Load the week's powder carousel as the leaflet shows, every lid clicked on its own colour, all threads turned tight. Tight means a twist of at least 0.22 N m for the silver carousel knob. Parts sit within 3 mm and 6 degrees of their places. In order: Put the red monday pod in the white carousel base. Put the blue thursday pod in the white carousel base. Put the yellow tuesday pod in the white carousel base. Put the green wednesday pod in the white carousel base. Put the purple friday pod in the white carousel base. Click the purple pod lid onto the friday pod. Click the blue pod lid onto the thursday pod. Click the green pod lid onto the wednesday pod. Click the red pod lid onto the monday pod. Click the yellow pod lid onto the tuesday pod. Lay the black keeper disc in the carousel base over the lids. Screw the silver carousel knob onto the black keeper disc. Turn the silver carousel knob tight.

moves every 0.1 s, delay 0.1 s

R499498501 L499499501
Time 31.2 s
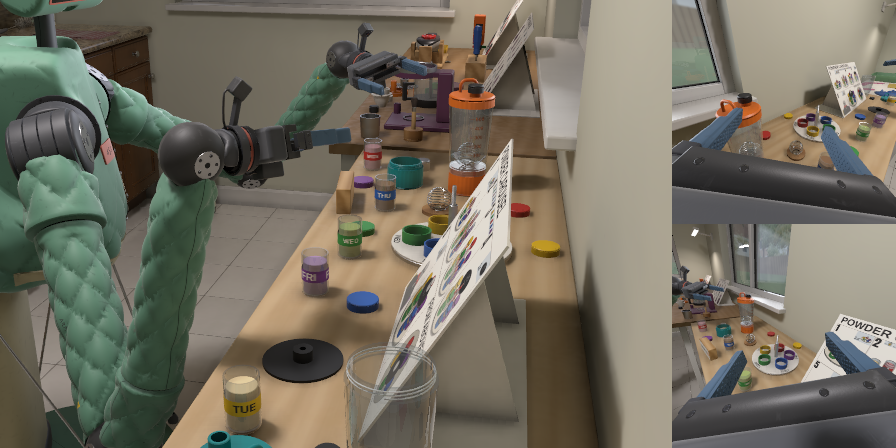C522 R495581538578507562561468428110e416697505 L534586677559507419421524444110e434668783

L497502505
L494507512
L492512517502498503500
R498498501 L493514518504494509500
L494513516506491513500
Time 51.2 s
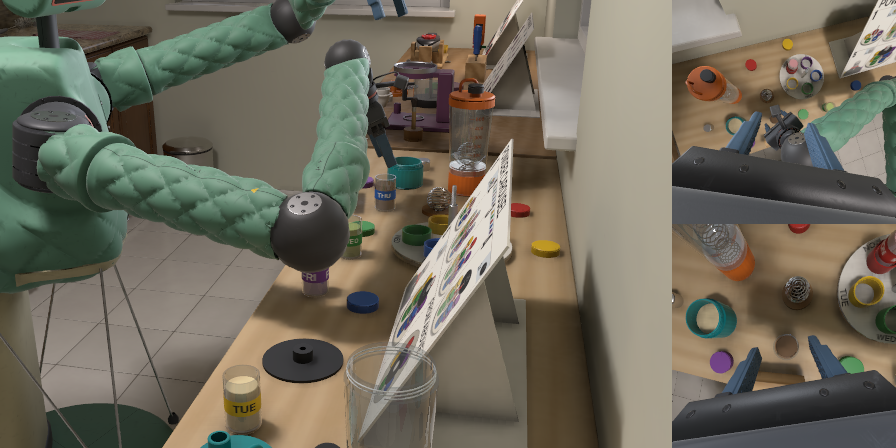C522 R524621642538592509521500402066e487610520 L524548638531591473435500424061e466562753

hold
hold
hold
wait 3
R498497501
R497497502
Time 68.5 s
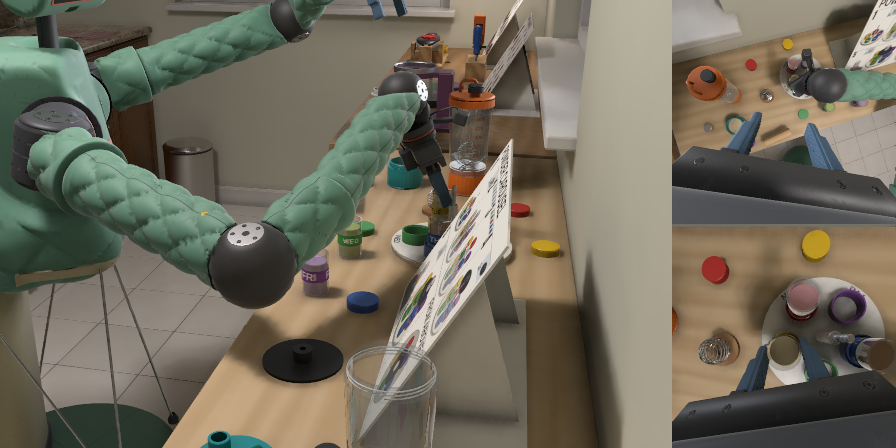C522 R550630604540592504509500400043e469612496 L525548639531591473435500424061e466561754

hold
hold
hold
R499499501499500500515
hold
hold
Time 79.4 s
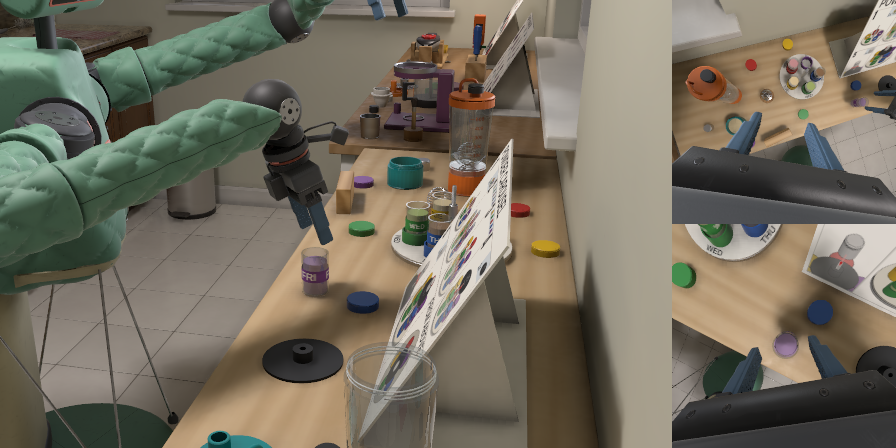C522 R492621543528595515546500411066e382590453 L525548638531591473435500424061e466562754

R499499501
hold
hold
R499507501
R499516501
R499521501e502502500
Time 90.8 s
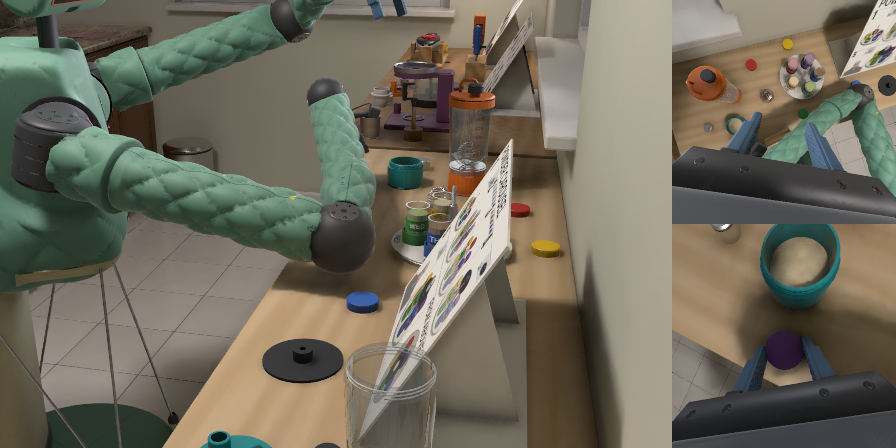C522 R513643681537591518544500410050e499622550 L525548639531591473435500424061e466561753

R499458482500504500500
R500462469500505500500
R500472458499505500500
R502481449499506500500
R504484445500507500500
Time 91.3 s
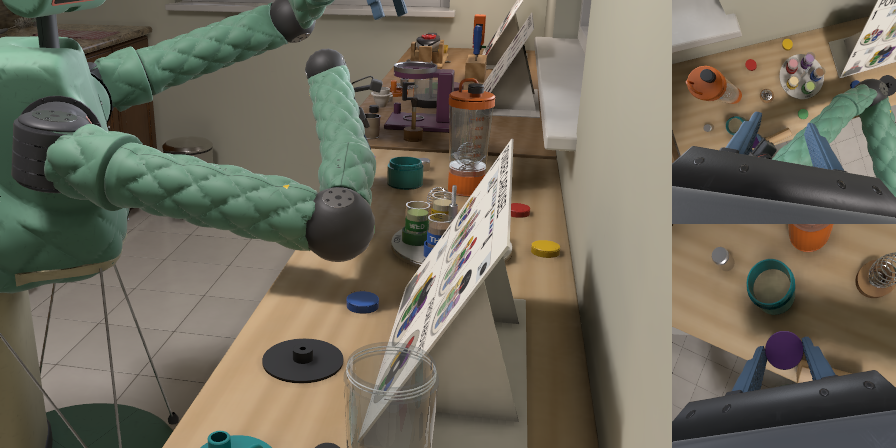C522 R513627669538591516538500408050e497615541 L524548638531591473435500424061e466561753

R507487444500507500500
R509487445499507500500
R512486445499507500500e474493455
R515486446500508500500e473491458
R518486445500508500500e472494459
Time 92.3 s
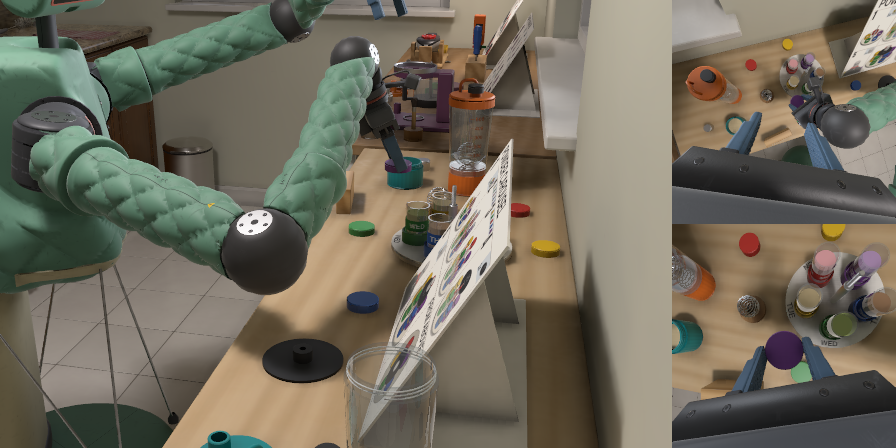C522 R532614610540592505512500401050e470608497 L524548638531591473435500424061e466561754

R535486455500507499500
R536487457499507499500e491495491
R538487459499506500500e496495496
R539488461500506500500e498496498
R535495468500505499500
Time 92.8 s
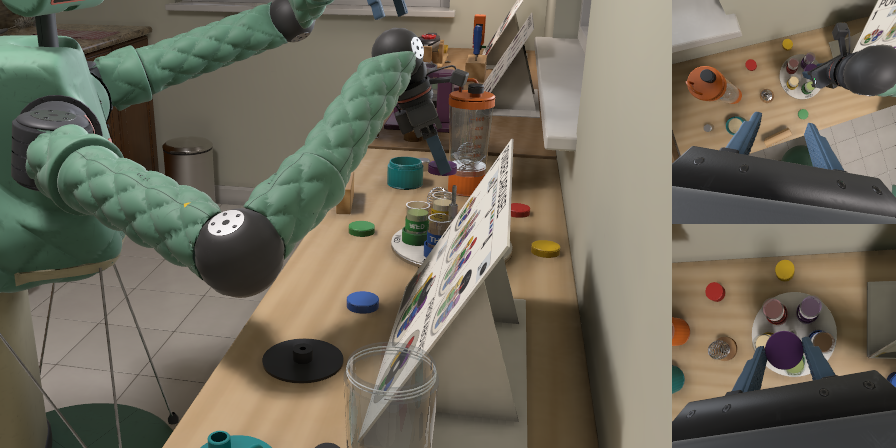C522 R549608590540592500501500400050e465605491 L525548638531591473435500424061e466561754

R531502473500504499500
R520515482499502499500
R513523489
R505524495
R501518499
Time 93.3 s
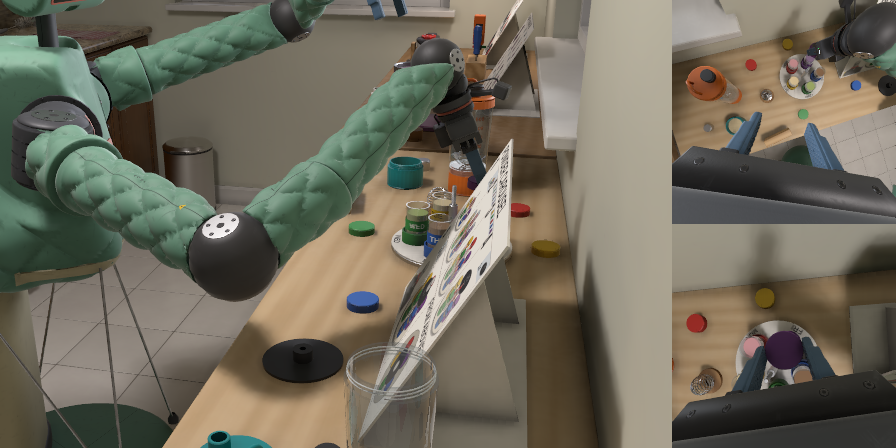C522 R563613577540591498495500400050e464607490 L525548639531591473435500424061e466561754

R498511501
R498506502
R499502501
R499501501
hold
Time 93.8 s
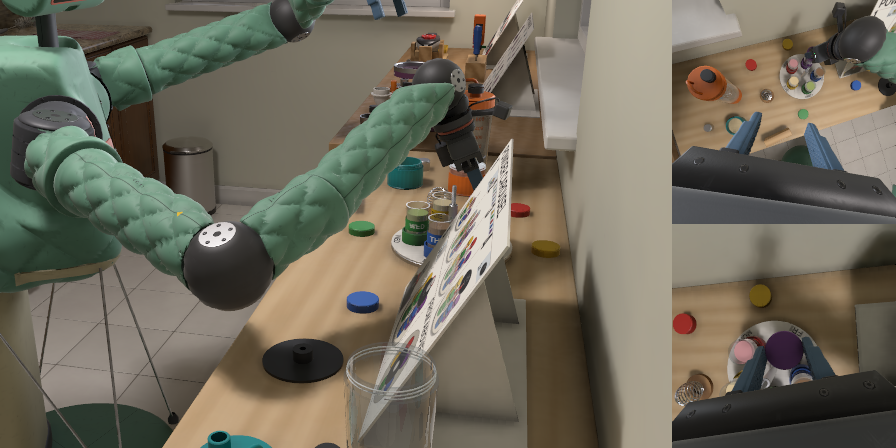C522 R564619577541591498495500400050e462609489 L524548639531591473435500424061e466561754

hold
hold
R499502501
R499506501501501500500
R498511501
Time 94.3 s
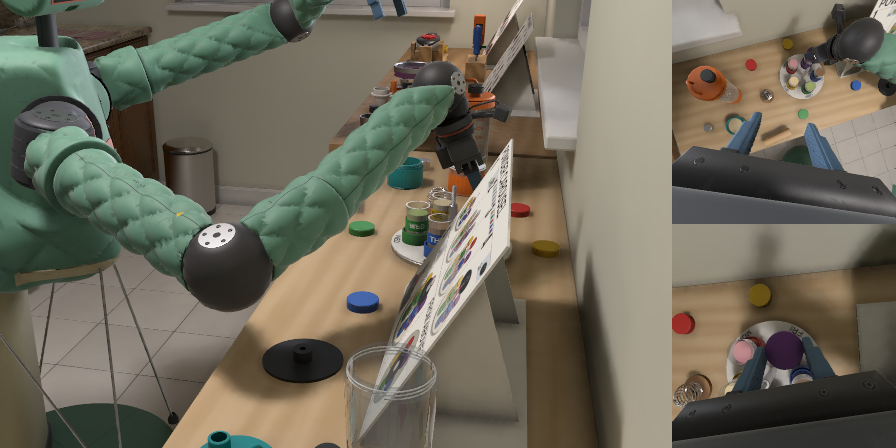C522 R564621577541591498495500400050e462609488 L524548639531591473435500424061e466561754

R498512501
R498512501
R499509501
R499504501
hold
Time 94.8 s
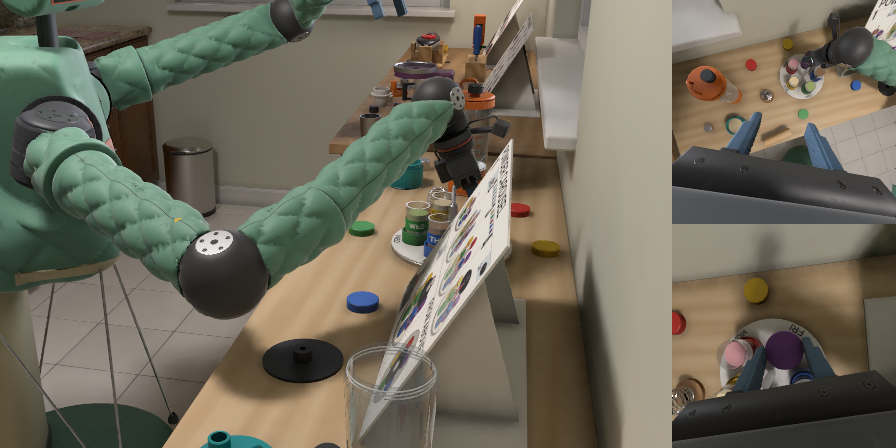C522 R564627577541591498494500400050e461612488 L524548639531591473435500424061e466561754

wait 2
R499503501
R499506501
R499508500
R499510500
hold
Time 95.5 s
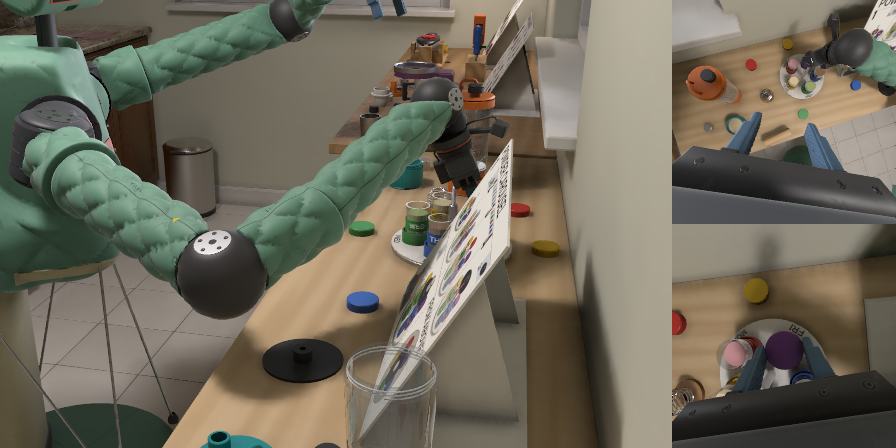C522 R564627577542591498494501400050e460612487 L524548639531591473435500424061e466561754

R500508501
R500506501
R499503501
hold
hold
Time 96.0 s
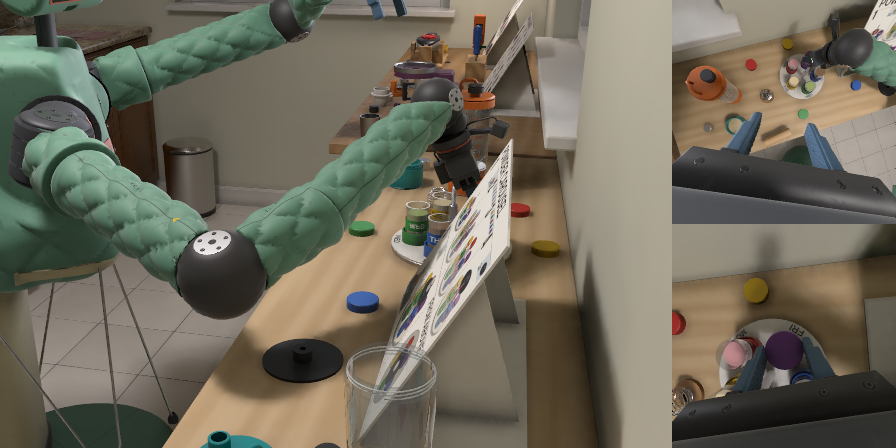C522 R564627577541591498494500400050e461612487 L525549638531591473435500424061e466561754

hold
R499503501500500501515
hold
hold
R499501501500500500500
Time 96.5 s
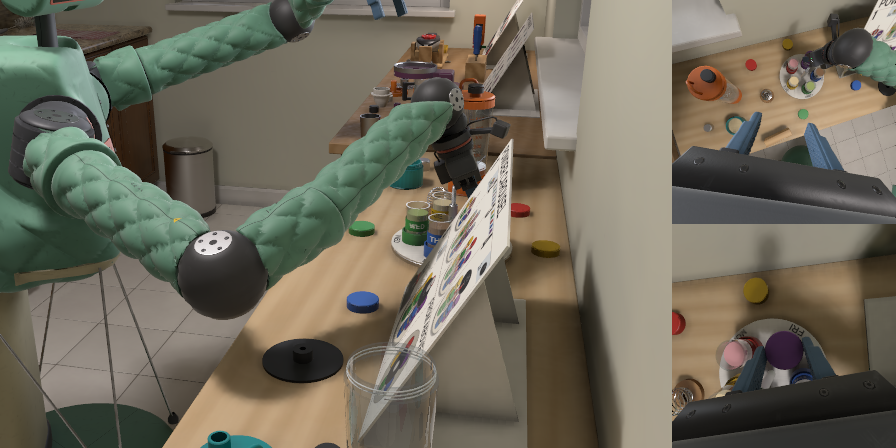C522 R564627577541591498494500400060e461612488 L524548639531591473435500424061e466561754

R498497501
hold
hold
hold
hold
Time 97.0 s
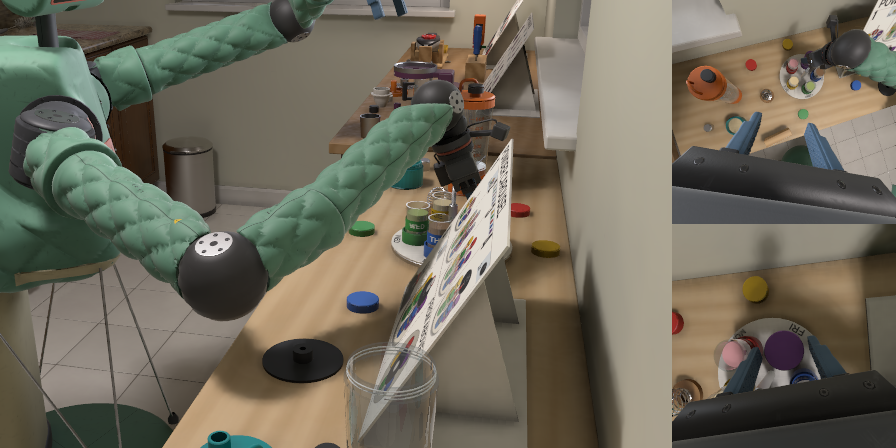C522 R564628577541591498494500400065e461612487 L524548639531591473435500424061e466561754

hold
R498489499
R495479498500500500509
R488470492
R480468485
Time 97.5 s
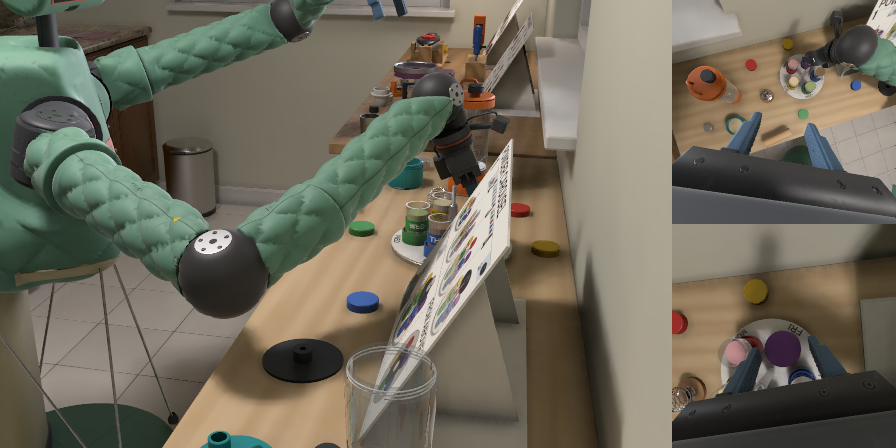C522 R562622575541591498494500400074e460610487 L525548639531591473435500424061e466561754

R470473475500501500500e478489481
R462481469e468490475
R457489464500502501500e459492470
R456496464
R456503465500502501500
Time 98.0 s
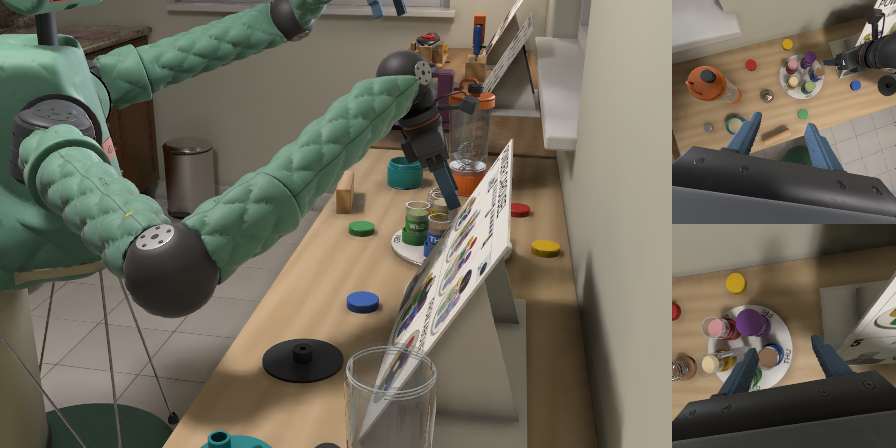C522 R546614561540591497492500400074e447605476 L524548638531591473435500424061e466561754

R457506465500502501500
R456508464
R457509465500501501500
R457513465500501501500
R459517467500501501500
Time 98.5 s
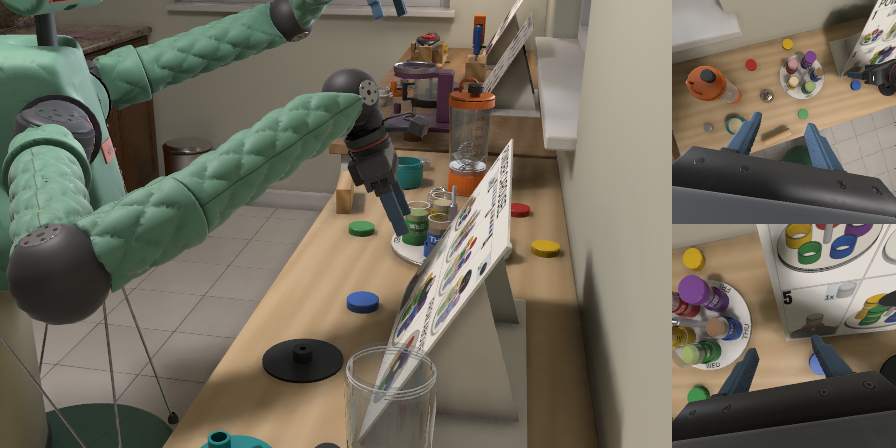C522 R524618542540592496490500401074e418600461 L524548638531591473435500424061e466561754

R465522471500501501500e449489487
R473525478
R483524487
R492519494
R497513500
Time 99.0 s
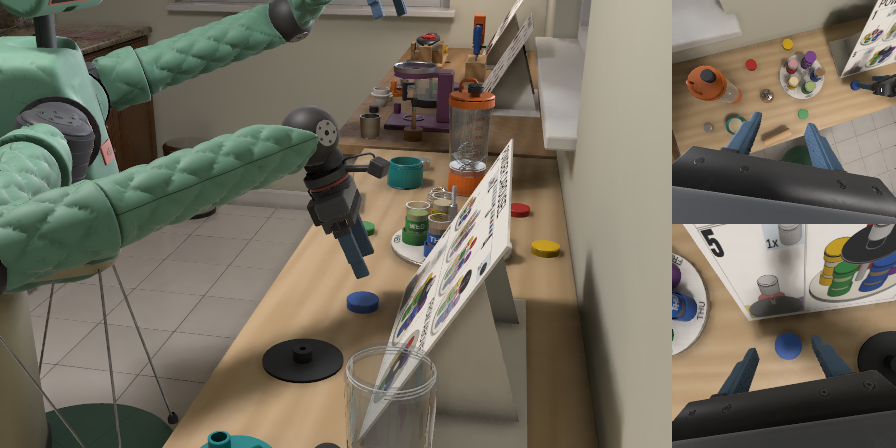C522 R511630530539592496489500401074e392593454 L524548639531591473435500424061e466562754

R498508501
R499503501
R499500500
hold
hold
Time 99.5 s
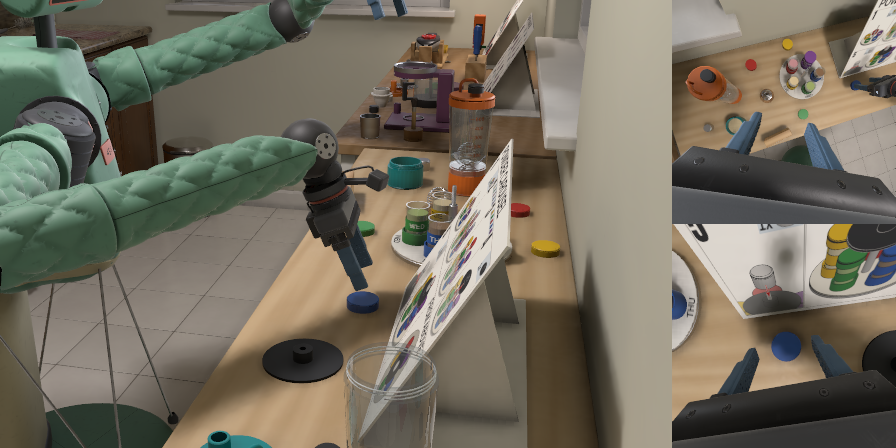C522 R511634530539592496489500401074e391593454 L524548638531591473435500424061e466562754

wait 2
R499507501
R499515501
R498520501
R499519501499501500500
R499515501
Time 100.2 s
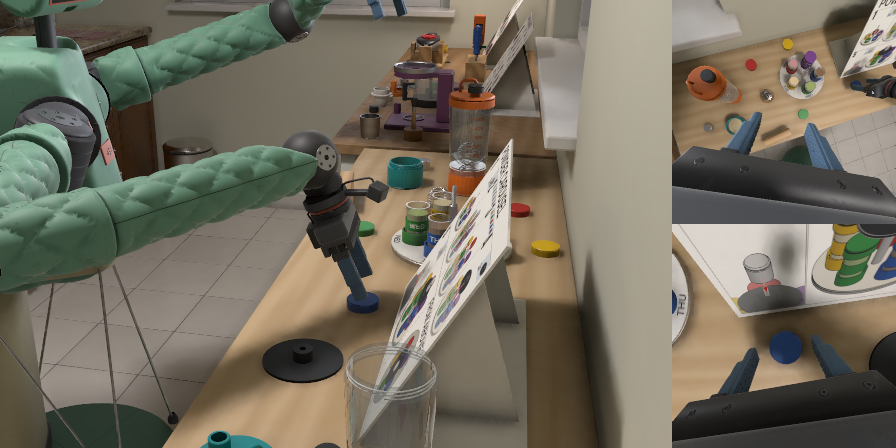C522 R511639530539592496489500401074e390592454 L524548639531591473435500424061e466562754

R499510501500500500460
R498505501500500500460
R498503501500500500460
R499500501500500500460
R499499500500500500460
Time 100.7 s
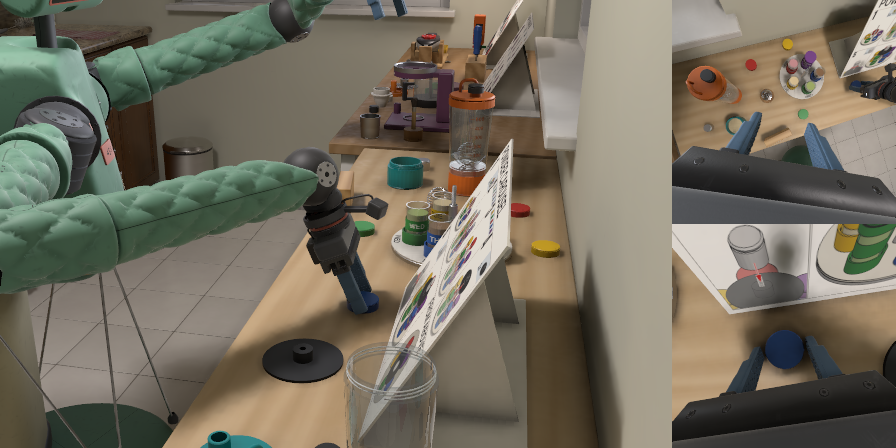C522 R511645530538592495488500401050e391592454 L524548639531591473435500424061e466562754

R499499500500500500490
R499499500500500500490
R499499501500500500490
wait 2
R502491504
R506482509
R514472519500498500500
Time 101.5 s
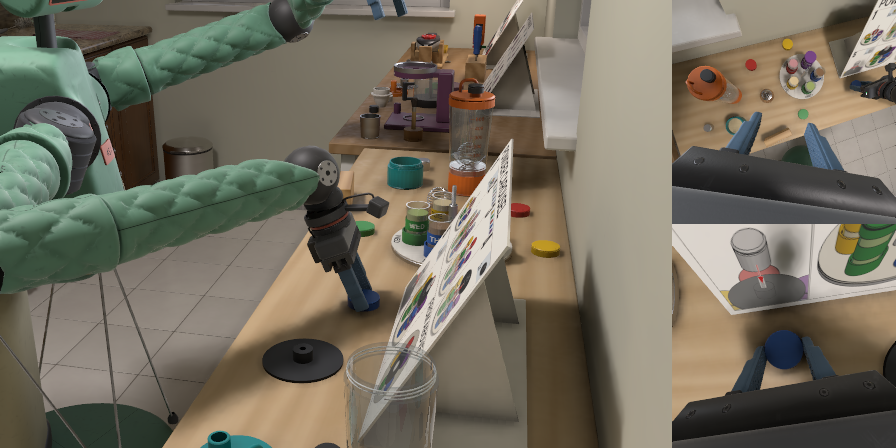C522 R511644531538592495488500401050e391593454 L524548638531591473435500424061e466562754

R521467528500496500500
R526466535500495500500
R529468538500495500500
R530470539500494499500
R530471539499494499500e560513522
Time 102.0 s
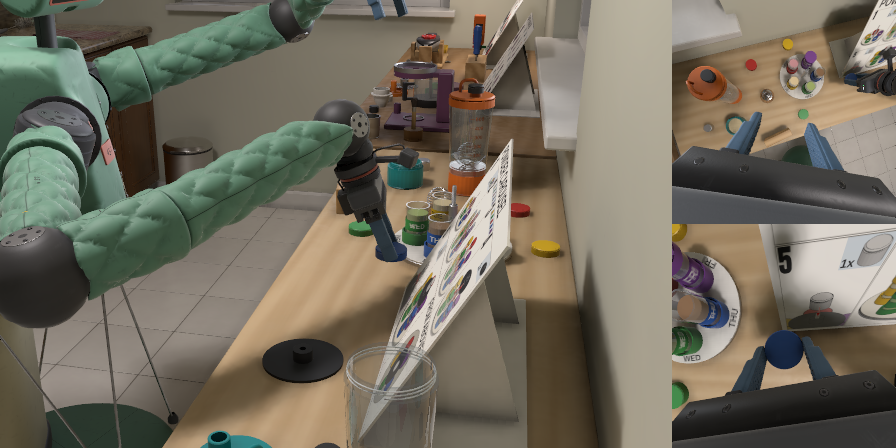C522 R525627549538592499497500400050e418602461 L525548639531591473435500424061e466562754

R529472540499494500500
R530472541500494500500
R530476540500495500500
R529481537500497499500
R522491529
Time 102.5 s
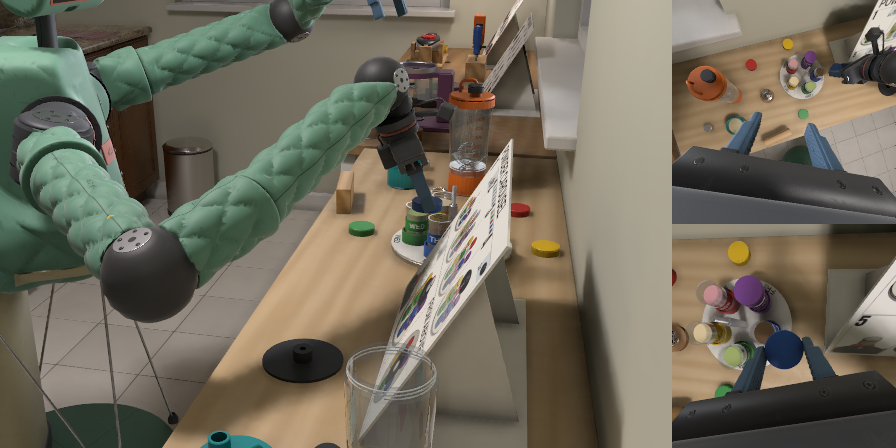C522 R539616567538593502506500400050e441605472 L525548639531591473435500424061e466562754

R514500520
R506507511
R501510504
R499509501
R499506500
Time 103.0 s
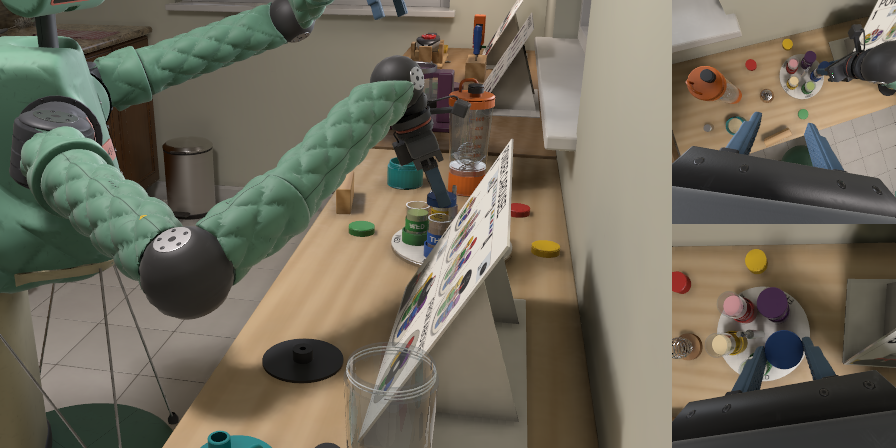C522 R545618574538592502506500400050e451607479 L524548638531591473435500424061e466561754

R499503501
R499501501
hold
hold
hold
R498502500
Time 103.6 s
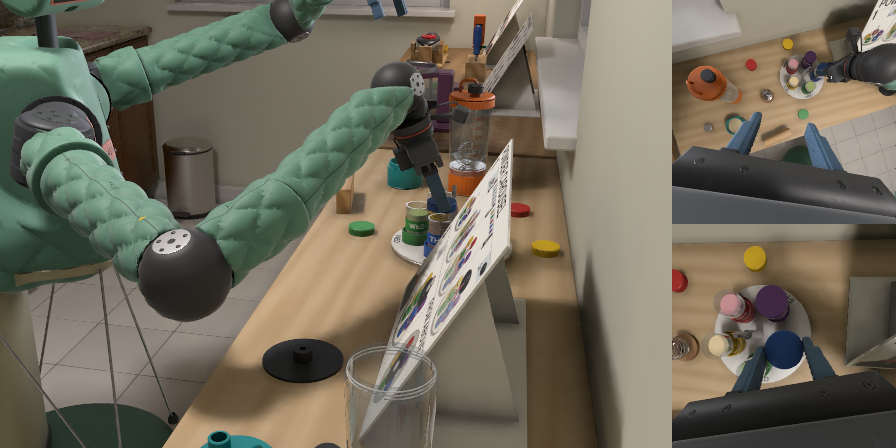C522 R545620574538592502506500400050e450608479 L525548639531591473435500424061e466561754

R498507500
R498511500
R499512500500499500500
R499511500
R499510501
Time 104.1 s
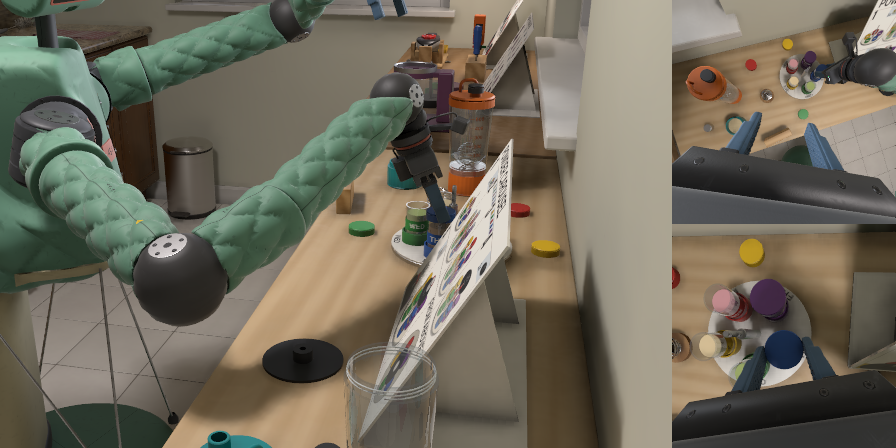C522 R545625574538592502507500400050e449609478 L524548638531591473435500424061e466561754

hold
hold
R499501501
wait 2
R499504501
R499507501
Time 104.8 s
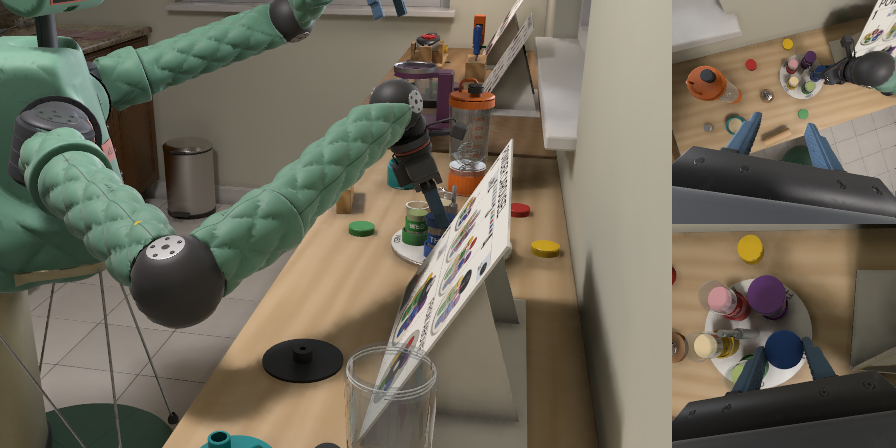C522 R545627574539592502507500400050e448610477 L524548639531591473435500424061e466561754

R499509501e502502502
R499511501e502503502
Re502502501
R499508501
R499503501
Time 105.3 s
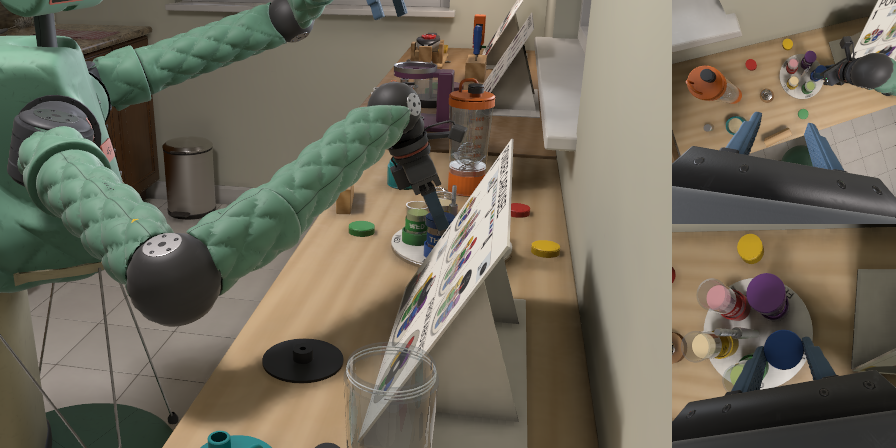C522 R545628574540592502507500400050e448609477 L524549639531591473435500424061e466562754

R499501501
hold
R499500501
hold
hold
